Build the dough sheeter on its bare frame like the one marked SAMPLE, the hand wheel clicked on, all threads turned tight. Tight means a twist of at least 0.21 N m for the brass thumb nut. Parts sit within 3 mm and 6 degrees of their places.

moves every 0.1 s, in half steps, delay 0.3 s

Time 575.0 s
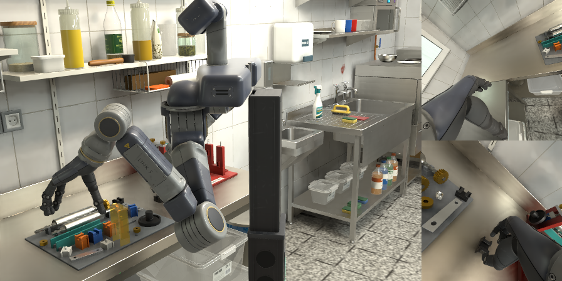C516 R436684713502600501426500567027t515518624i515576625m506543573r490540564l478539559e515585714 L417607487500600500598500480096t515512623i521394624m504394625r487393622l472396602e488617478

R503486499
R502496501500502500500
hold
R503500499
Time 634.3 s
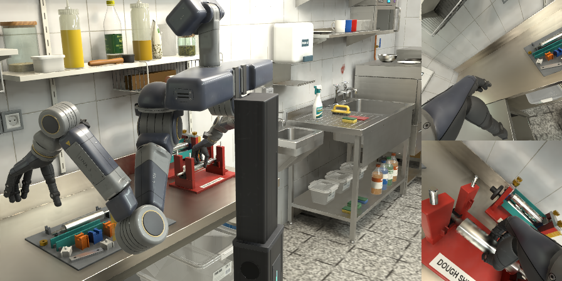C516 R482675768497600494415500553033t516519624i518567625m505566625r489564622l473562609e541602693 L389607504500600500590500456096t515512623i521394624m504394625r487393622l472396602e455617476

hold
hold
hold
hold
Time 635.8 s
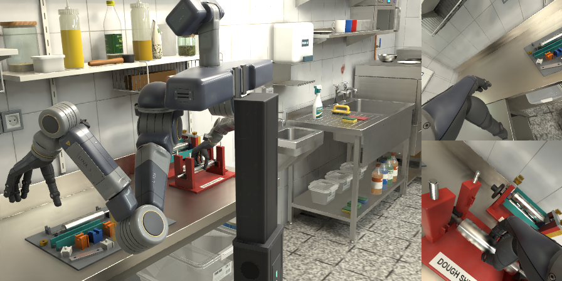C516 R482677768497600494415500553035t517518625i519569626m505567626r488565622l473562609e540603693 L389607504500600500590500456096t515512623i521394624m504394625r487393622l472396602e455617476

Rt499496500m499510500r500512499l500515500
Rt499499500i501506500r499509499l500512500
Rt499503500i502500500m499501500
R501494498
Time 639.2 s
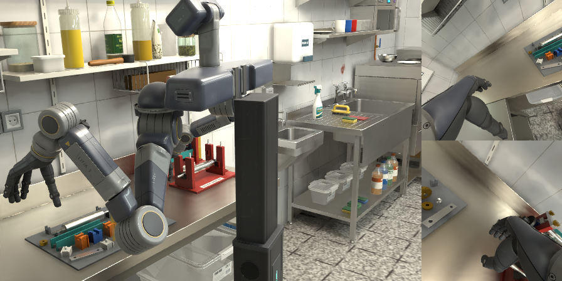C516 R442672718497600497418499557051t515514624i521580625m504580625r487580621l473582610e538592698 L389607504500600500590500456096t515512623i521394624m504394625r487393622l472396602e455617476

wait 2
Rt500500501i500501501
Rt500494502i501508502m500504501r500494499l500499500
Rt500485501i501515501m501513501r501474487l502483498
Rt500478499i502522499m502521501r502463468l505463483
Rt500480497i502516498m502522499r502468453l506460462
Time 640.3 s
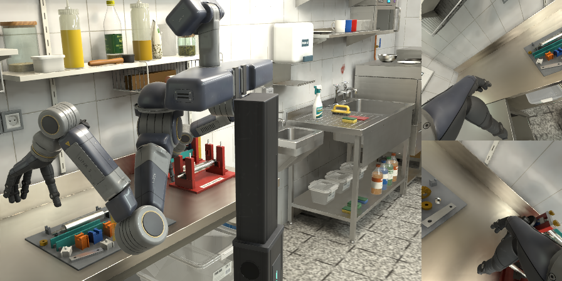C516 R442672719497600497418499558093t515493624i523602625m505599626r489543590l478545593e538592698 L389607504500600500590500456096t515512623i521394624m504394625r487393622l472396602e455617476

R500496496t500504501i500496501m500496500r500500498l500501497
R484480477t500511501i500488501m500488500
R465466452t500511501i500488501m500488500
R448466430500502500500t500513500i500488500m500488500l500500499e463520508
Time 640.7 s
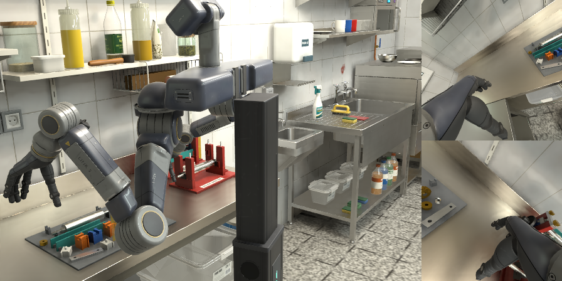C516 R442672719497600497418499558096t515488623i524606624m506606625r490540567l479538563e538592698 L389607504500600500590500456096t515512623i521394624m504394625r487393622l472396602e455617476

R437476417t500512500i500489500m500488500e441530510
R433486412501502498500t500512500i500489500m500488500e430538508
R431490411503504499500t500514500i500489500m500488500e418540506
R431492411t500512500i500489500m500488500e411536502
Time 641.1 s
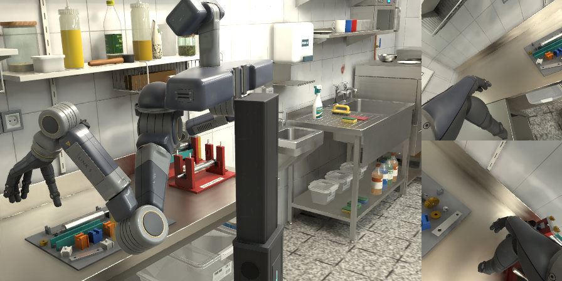C516 R435667710497600497419499558078t515500624i524592626m506594625r490540566l479539560e534594699 L390607504500600500590500456096t515512623i521394624m504394625r487393622l472396602e455617476

R434494411500504500500t500510500i500488500m500488500e405532496
R436498412501504498500t500509500i500487500m500488500e398530489
R433500412503504499500t500509500i500487500m500488500e393526482
R431500411t500510500i500494500m500495500e392522474
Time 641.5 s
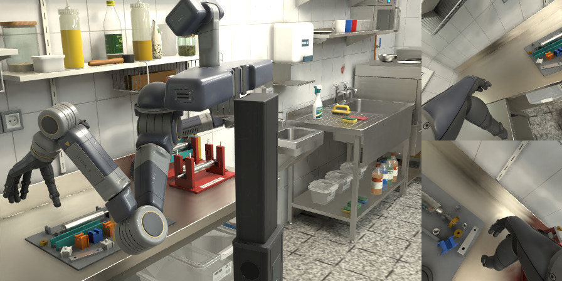C516 R420664691498600498420499560047t515516624i524578626m506578625r490540566l479539560e517602700 L389607504500600500590500456096t515512623i521394624m504394625r487393622l472396602e455617476

R433502412500504500500t500503500i500495500m500495500e393516465
R436504412500504500500t500504500e396514456
R434506411502504501500t500503499i500496499m500497499e398510448
R433508412t501511497i499494498m500494498r500501498l500500498e401506440
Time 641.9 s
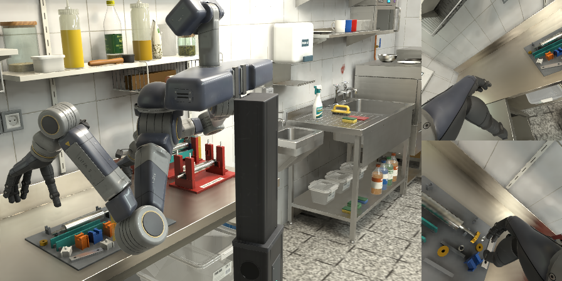C516 R404664672498600499422499562022t515527625i524564626m506565626r490540566l479539560e494608697 L389607504500600500590500456096t515512623i521394624m504394625r487393622l472396602e455617476

R433508412500502500500t500502500i500501500m500499500r500501500l501500500e405500433
R435512413500502500500m500501501r500500501l501500500e412498425
R435514413502502501500l500500501e418496418
R439520418502502501500i500501500e429496415
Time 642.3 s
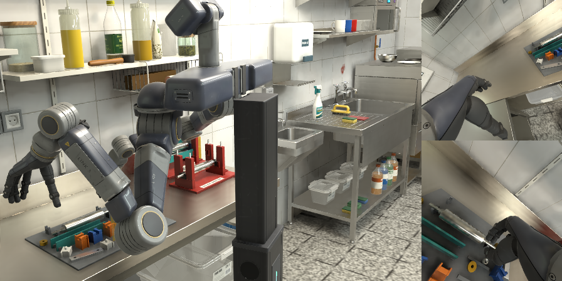C516 R389666653499600500424499564013t515532624i524559625m506561625r490540566l479539559e472610686 L389608503500600500590500456096t515512623i521394624m504394625r487393622l472396602e455617476

R445526427e443496416
R465532449
R483532474
R497522494
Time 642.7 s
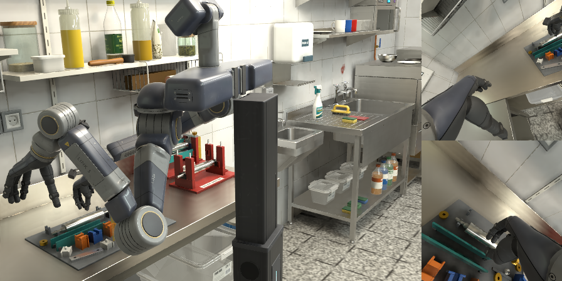C516 R374670634500600501425499566015t515532624i524562626m506562626r490540566l479539560e454609669 L389608503500600500590500456096t515512623i521394624m504394625r487393622l472396602e455617476

hold
hold
hold
R503516499
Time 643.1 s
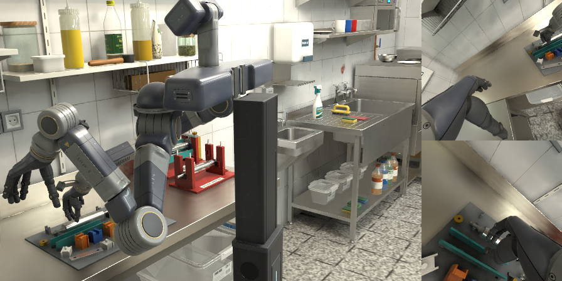C516 R369676627500600501425499566015t515532624i524562625m506562626r490540566l479539560e449610659 L389608503500600500590500456096t515512623i521394624m504394625r487393622l472396602e455617476

R503532499
R503538502
R503536502
R504530500
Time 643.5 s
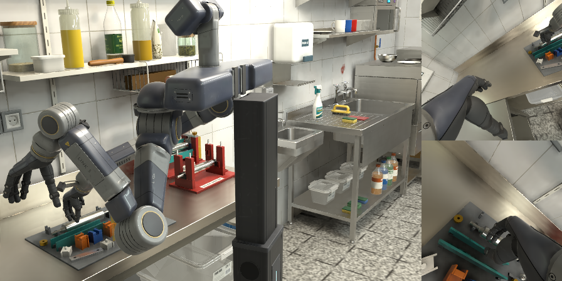C516 R369678627499600501425499566015t515532624i524562625m506562626r490540566l479539560e449611659 L389607503500600500590500456096t515512623i521394624m504394625r487393622l472396602e455617476

R503520502
R503510502
hold
R502500501500502500500m500501500
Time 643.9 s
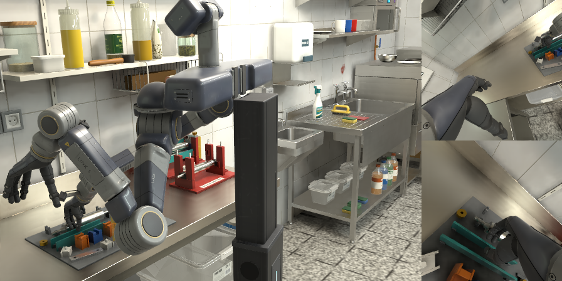C516 R369686627499600501425499566015t515532624i524562625m506562626r490540566l479539560e450614656 L389608503500600500590500456096t515512623i521394624m504394625r487393622l472396602e455617476

hold
Rm500502500
Rt500504500i500496500m500497500
Rt500505500i500495500
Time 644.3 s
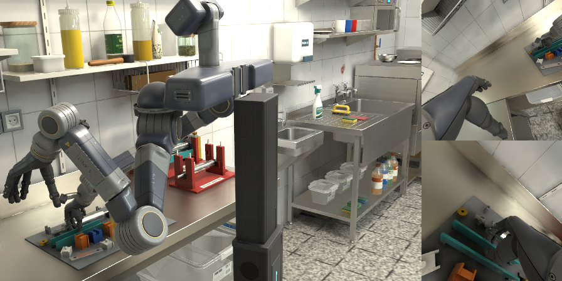C516 R369687627499600501425499566014t515532624i524562625m506561625r490540566l479539560e450614655 L389608503500600500590500456096t515512623i521394624m504394625r487393622l472396602e455617476

Rt500505500i500495500m500496501
Rt500505500i500495500m500496500
Rt500505500i500495500m500495500
Rt500505500i500495500m500495500
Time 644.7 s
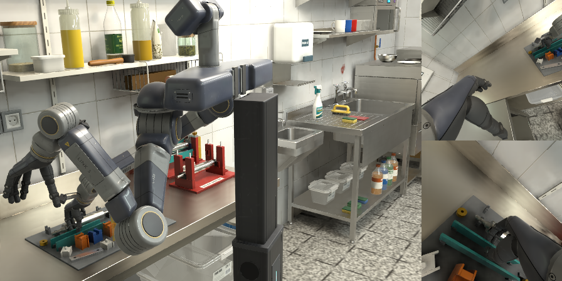C516 R369687627499600501425499567009t515535624i524559625m506559625r490540566l479539560e450614655 L389608503500600500590500456096t515512623i521394624m504394625r487393622l472396602e455617476

Rt501509497i499496498m500496498r500500499
Rt503527487i497488494m499489493r500500497l500500498
Rt506541474i495481489m498482487l501500497
Rt507543471i494478488m498479486r500500497
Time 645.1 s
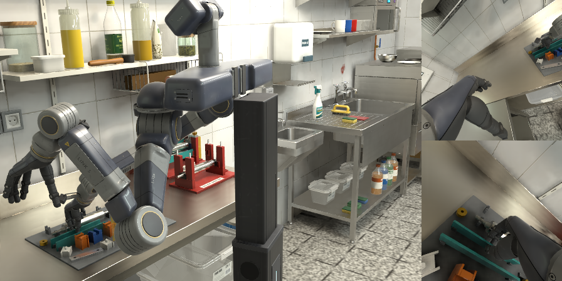C516 R369687627499600501425499567002t515538625i524555626m506555626r490540566l479539560e450614655 L389608503500600500590500456096t515512623i521394624m504394625r487393622l472396602e455617476

R503494502t507542473i494477488r500500497l501501497
R505470503r500500497e495486513
R508442507m498478487r500500497l501500498e497478529
R524426526r500500497l500500498e511478553
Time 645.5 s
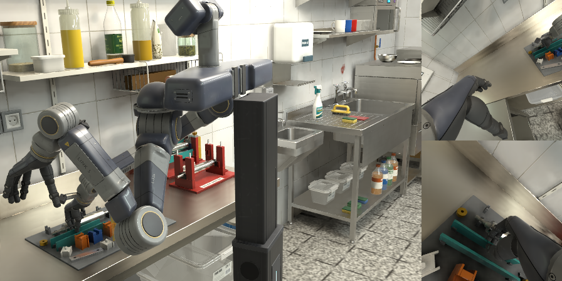C516 R369687627499600501425499567000t515541623i524554625m507554625r490540563l479539557e450614655 L389608503500600500590500456096t515512623i521394624m504394625r487393622l472396602e455617476

R544422548
R557428565500502500500r500501497l500500498
R564438572502502501500
R569448577502502501500l500501498e560490576
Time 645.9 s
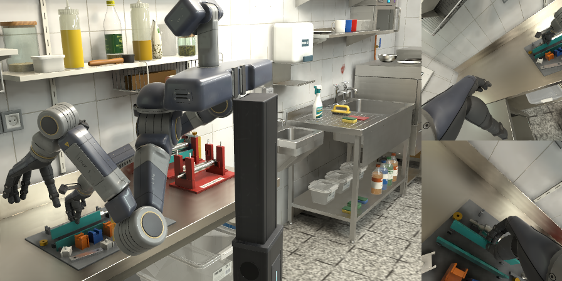C516 R371677629499600501425499567000t515541624i524554625m506554625r490540560l479540554e451611662 L389608503500600500590500456096t515512623i521394624m504394625r487393622l472396602e455617476

R570454578500504500500e566488573
R571458581r499501499e573490566
R573462582503502499500e579490560
R573464582502504501500e584488554
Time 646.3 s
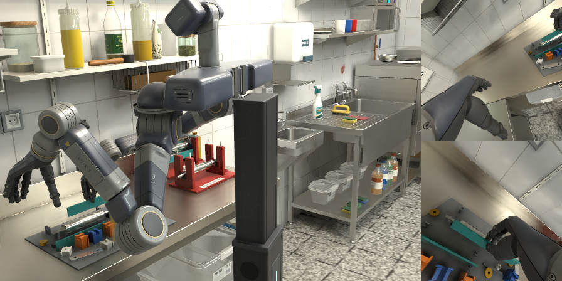C516 R384663644498600501426497567000t515541624i524554625m506554625r491541557l479540552e463609679 L389607504500600500590500456096t515512623i521394624m504394625r487393622l472396602e455617476

R573466582500504500500r500502499l500501499e589484550
R573466582500504500500e593484543
R573468582502504501500e598484534
R573470582502504501500e601480526
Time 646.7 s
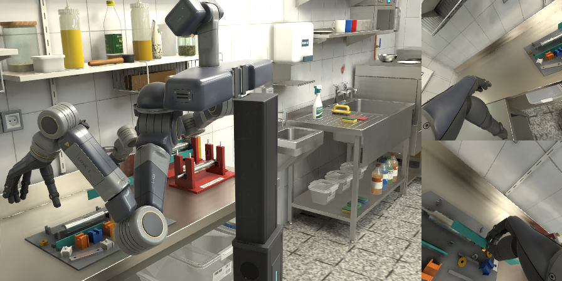C516 R399655661497600502428497569000t515541624i524554625m506554625r490542557l478541551e480607692 L389608503500600500590500456096t515512623i521394624m504394625r487393622l472396602e455617476

R573472582503504499500e602476520
R575474583503504499500e605478510
R573476582502504501500e606476501
R573476582e606476492
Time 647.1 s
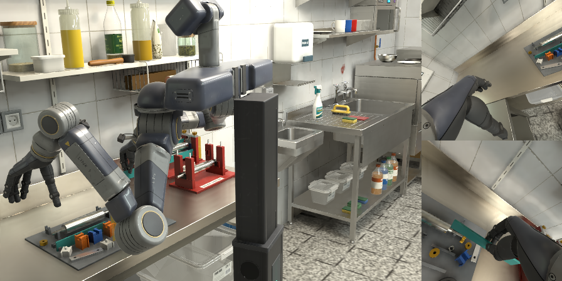C516 R414648679496600503430495571000t515541624i524554625m506554625r490543556l478542551e502603700 L389607504500600500590500456096t515512623i521394624m504394625r487393622l472396602e455617476

R575478583500504500500e604476484
R575480583502504501500e595474476
R575480583502504501500e589476471
R575482583502504501500e582476467
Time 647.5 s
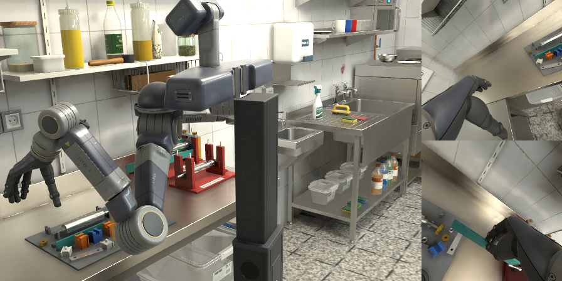C516 R430643697496600504432494573000t515541624i524554625m506554625r490543556l478542551e526598700 L389607504500600500590500456096t515512623i521394624m504394625r487393622l472396602e455617476

R575482583502504501500e571478465
R575484583502504501500e561476466
R575488583502504501500e554478467
R575490583502504501500e546480469
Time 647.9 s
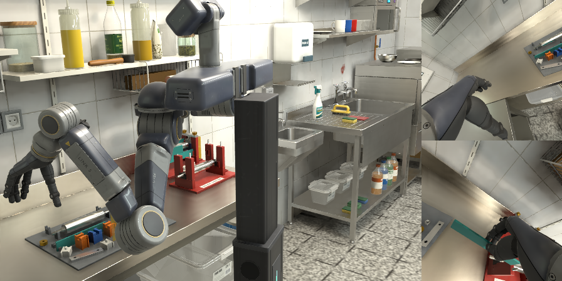C516 R446639715496600505434493575000t515541624i524554625m506554625r490543556l478542551e546593694 L389607504500600500590500456096t515512623i521394624m504394625r487393622l472396602e455617476

R575492583e537484473
R575496583502502501500e526486478
R575500583502504501500
R575508583
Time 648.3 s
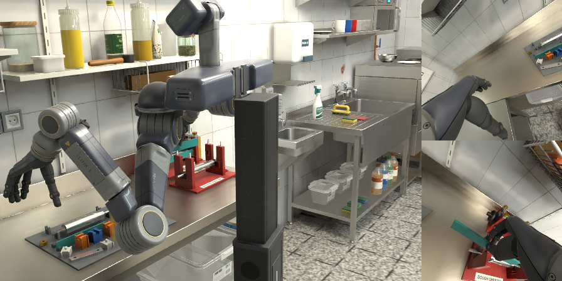C516 R463636733495600506436492577000t515541624i524554625m506554625r490543556l478542551e558588686 L389607504500600500590500456096t515512623i521394624m504394625r487393622l472396602e455617476

R572518579502502501500e507502492
R560544565e499512497
R545568547e491534499
R522588522e488548497
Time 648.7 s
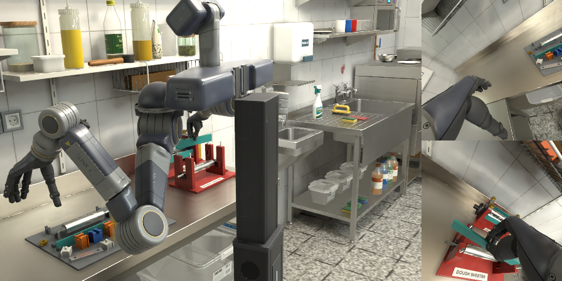C516 R479636751495600507438492578000t515541624i524554625m506554625r490543556l478542551e562587682 L389607504500600500590500456096t515512623i521394624m504394625r487393622l472396602e455617476

R506594506e487548495
R499580497
R500556496
R502526497
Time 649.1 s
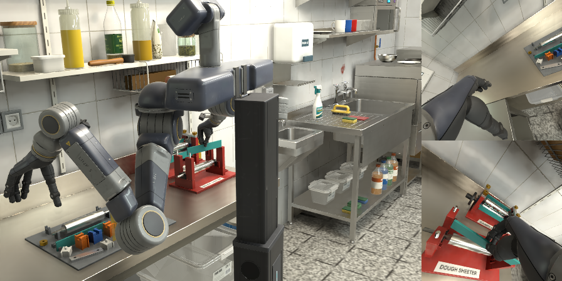C516 R488650762494600507438491578000t515541624i524554625m506554625r490543556l478542551e561593682 L390607504500600500590500456096t515512623i521394624m504394625r487393622l472396602e455617476

R501506498
hold
R501498498i494476488m498478486
hold
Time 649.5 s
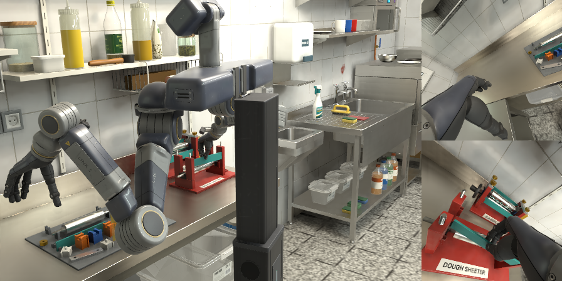C516 R488663762494600507438491578000t515541624i524554625m506554625r490543556l478542551e559600681 L389607504500600500590500456096t515512623i521394624m504394625r487393622l472396602e455617476

hold
hold
R502498497
hold
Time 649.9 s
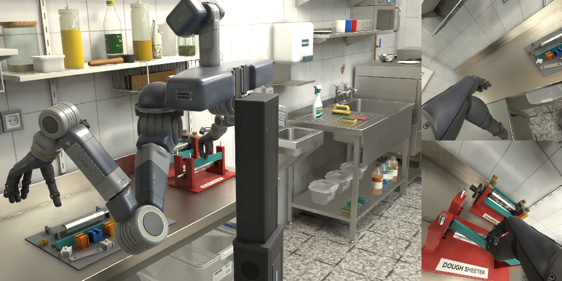C516 R488663762495600507438491578000t515541624i523554625m507554625r490543556l478542551e558600681 L389607504500600500590500456096t515512623i521394624m504394625r487393622l472396602e455617476

hold
hold
R501498498500496500500
R501500498499486502500
R501500498497480501500
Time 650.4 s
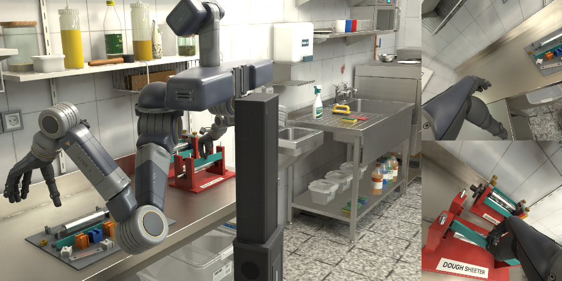C516 R488663762495600507438491578000t515541624i523554626m507554625r490543556l478542551e559600681 L389607504500600500590500456096t515512623i521394624m504394625r487393622l472396602e455617476

R501500498498480499500
R501502498498480499500
R501502498497480501500
R502504497499484502500
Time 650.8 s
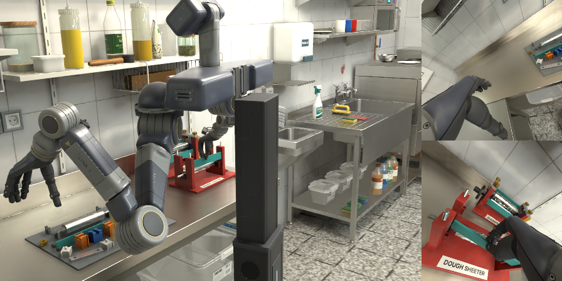C516 R488663762494600506432491573000t515541624i523554625m507554625r490543556l478542551e558601681 L389607504500600500590500456096t515512623i521394624m504394625r487393622l472396602e455617476

R502506497
R501508498
R501508498
R501510498t506541474i495476487
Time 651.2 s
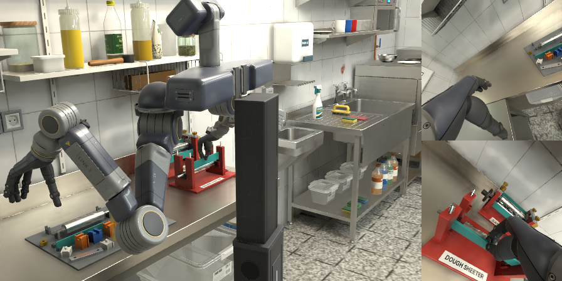C516 R488664761493600504422492562000t515541624i523554626m507554625r490543556l478542551e556603682 L389607504500600500590500456096t515512623i521394624m504394625r487393622l472396602e455617476

R503510499
R503510499e498496503
R501510498e498496503
R501512498e497504501
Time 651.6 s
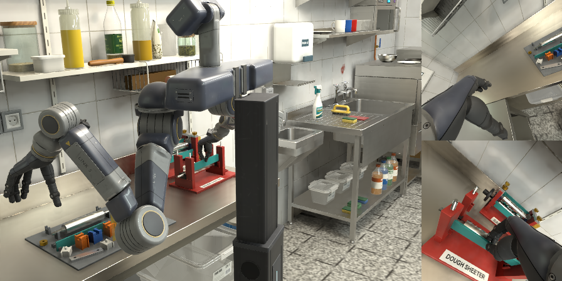C516 R488667761493600504422492562000t515541624i523554625m507554625r490543556l478542551e555605681 L389607504500600500590500456096t515512623i521394624m504394625r487393622l472396602e455617476

R502500501500500500500
hold
hold
R501500498
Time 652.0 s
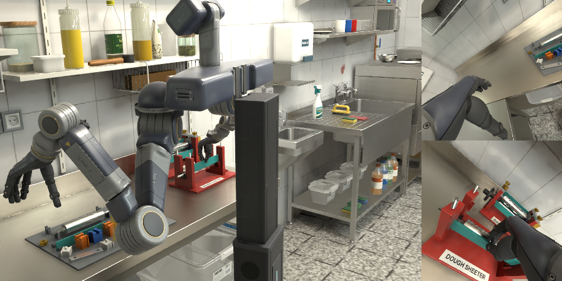C516 R488667761492600504422491562000t515541624i523554625m507554625r490543556l478542551e555604682 L390608503500600500590500456096t515512623i521394624m504394625r487393622l472396602e455617476

hold
hold
R502496497498500499500
R500492496
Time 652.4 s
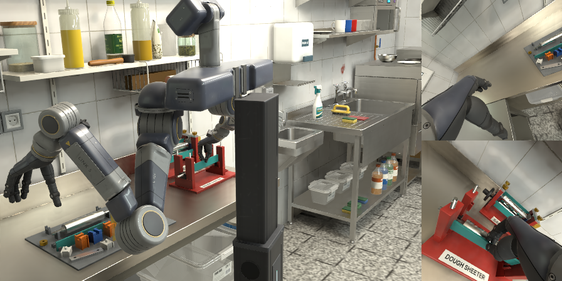C516 R488667762493600504422492562000t515541624i523554625m507554625r490543556l478542551e555604682 L389607504500600500590500456096t515512623i521394624m504394625r487393622l472396602e455617476

R501490498
hold
hold
hold
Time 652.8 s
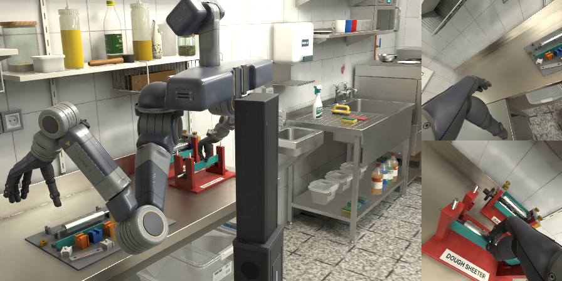C516 R488667761493600503422492562000t515541624i523554625m507554625r490543556l478542551e556603682 L389607504500600500590500456096t515512623i521394624m504394625r487393622l472396602e455617476

R501500498
R501502498502502501500
R500506500
R501508498502502501500
R501506498
